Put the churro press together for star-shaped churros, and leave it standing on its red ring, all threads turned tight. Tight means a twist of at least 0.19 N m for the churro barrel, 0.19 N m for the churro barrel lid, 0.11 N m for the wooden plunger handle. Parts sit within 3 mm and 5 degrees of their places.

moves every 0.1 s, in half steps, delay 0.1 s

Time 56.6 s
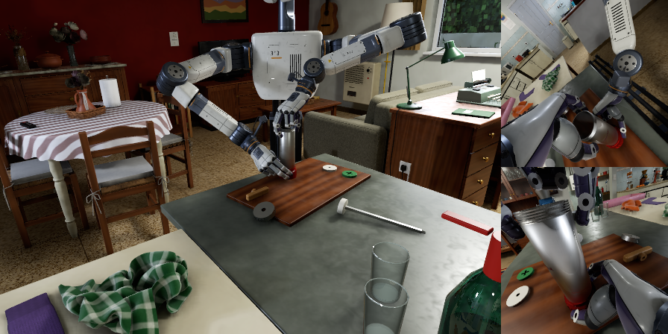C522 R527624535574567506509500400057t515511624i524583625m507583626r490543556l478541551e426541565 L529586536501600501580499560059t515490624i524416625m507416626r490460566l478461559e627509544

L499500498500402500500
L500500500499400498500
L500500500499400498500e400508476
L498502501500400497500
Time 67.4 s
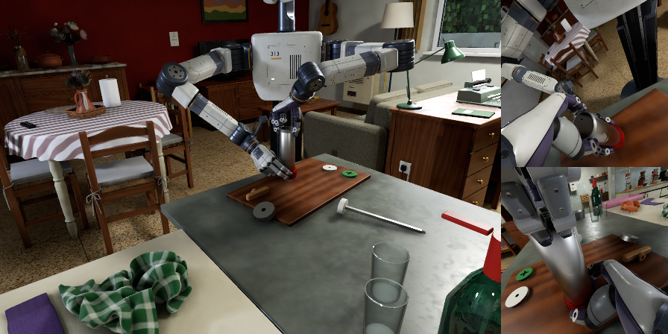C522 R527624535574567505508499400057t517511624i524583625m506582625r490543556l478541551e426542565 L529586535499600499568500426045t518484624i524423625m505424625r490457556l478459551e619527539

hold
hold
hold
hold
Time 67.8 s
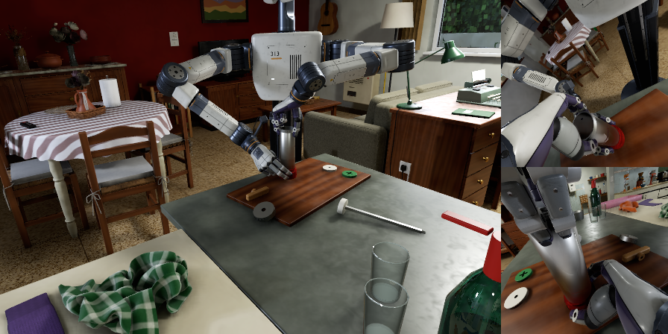C522 R527624535574567504506499400057t516511625i524583625m506582625r490543556l478541551e426542565 L529586535499600499570500429046t516484624i524423625m506424626r490457556l478459551e620527539

Lt495482497i499510499m501509498
Rt499544488m500479495 Lt498495500i500503500m500503500
Lt500501500i500499500m500499500
Lt500503500i500497500m500496500
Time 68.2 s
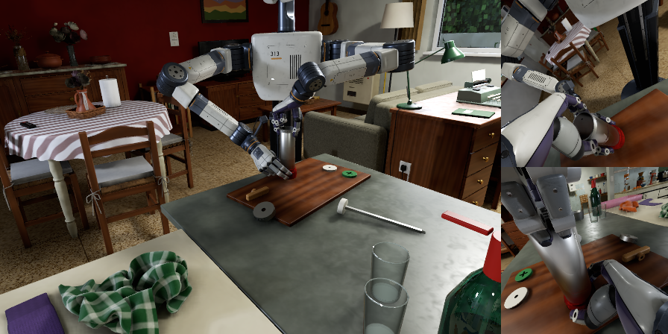C522 R527624535574567504507499400057t516511625i524583625m506582625r490543556l478541551e426542565 L529586535499600499570500428047t516485624i524423626m506424626r490457556l478459551e620527539

L500500500t500505500i500495500m500494500
Lt499507500i499492500m500491500r500502504l501502502
Lt499505500i499495500m500494500r500501504l500502505
Lt499502500m500498500r500502507l500501504
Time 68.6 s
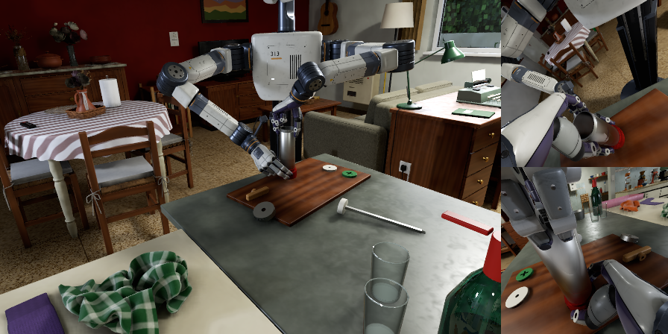C522 R527623535574567505507500400057t514511624i524583625m507582626r490543556l478541551e426541565 L529586535500600499569500428060t516491625i524416626m506416626r490458558l479460552e620527539

Ll500501503
Lt500499500r500501505l500499503
L500496500r500500502
L500480500r500500502l500500503
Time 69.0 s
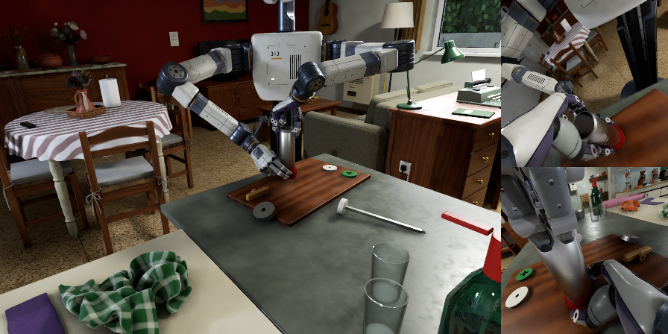C522 R527624535574567505508500400057t514511624i524583625m507582626r490543556l478541551e426541565 L529586535500600499569500428062t515492625i523415626m506415626r490460564l478461556e620527539

L500464500
L500458500
L500464500l501500501e501478502
L499480498
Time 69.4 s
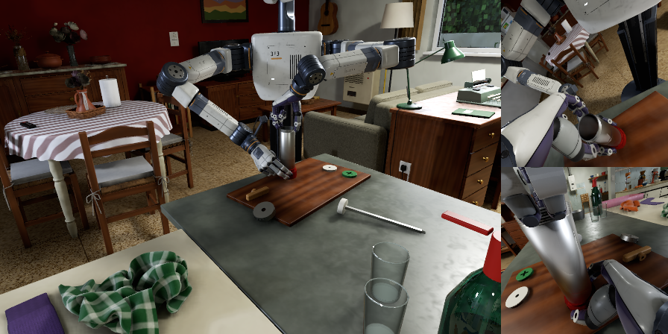C522 R527624535574567505507500400057t514511624i524583625m507582626r490543556l478541551e426541565 L529580535499600499569500428062t515492625i523415626m506415626r490460566l478461559e620524540

L497494500
L498500501
hold
Lm500500499
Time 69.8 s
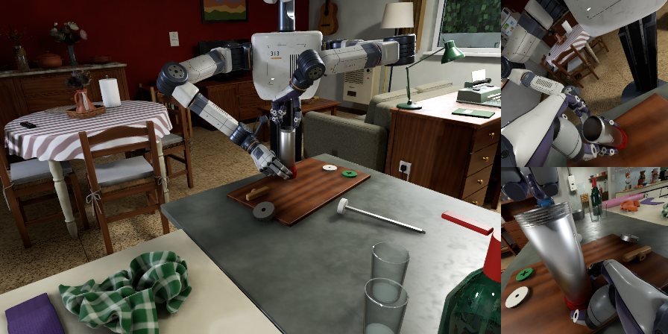C522 R527624535574567505507500400057t515511624i524583625m507582626r490543556l478541551e426541565 L529578535500600499569500428062t515491625i523415626m506415626r490460566l479461560e620522540

Lt500503500i499497500m500506498
Lt500509501i497490501m499523488
Lt500516499i494484499m499535470
Lt500517498i494484498m500533457
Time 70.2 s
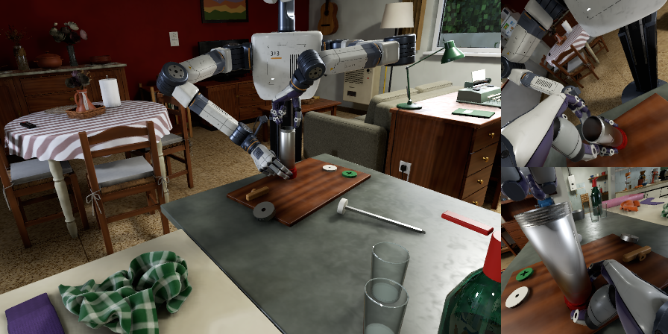C522 R527624535574567505507500400057t514511624i524583625m507582626r490543556l478541551e426541565 L529578535500600499569500428063t515495625i522411626m506424622r490460566l479461560e620522540

Lt500512498i495490497m501519466
Lm501506483
Lm501502493
Lm500500495
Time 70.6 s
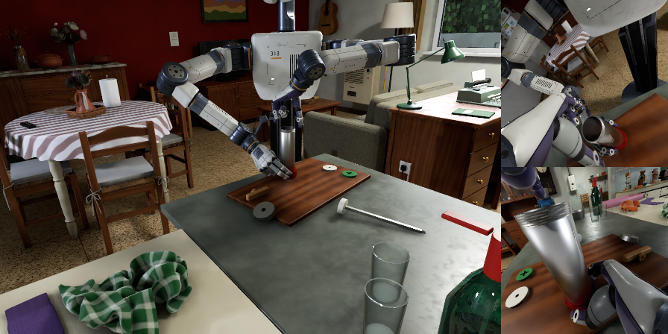C522 R527624535574567505507500400057t514511624i524583625m507582626r490543556l478541551e426541565 L529578535500600499569500428070t515512623i516398625m506457580r490460566l479461560e620522540

L503498497t500494501i499506500m500500495
L515490487t500489501i499511500
Rt502544488 L531482475t500485501
L554480458t500487500
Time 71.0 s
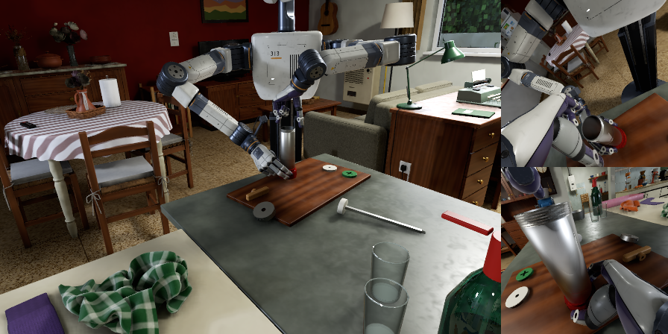C522 R527624535574567505507500400057t515511624i524583625m507582626r490543556l478541551e426541565 L530577534500600499569500428060t515506624i515405627m506457574r490460566l479461560e621522540

L575482443500498500500t500488500i500507499e544496518
L587486436500496500500t499487500i500511500e546492522
L592490432500494500500t500487500i500512500
L592498432502488499500t500489500i500512500
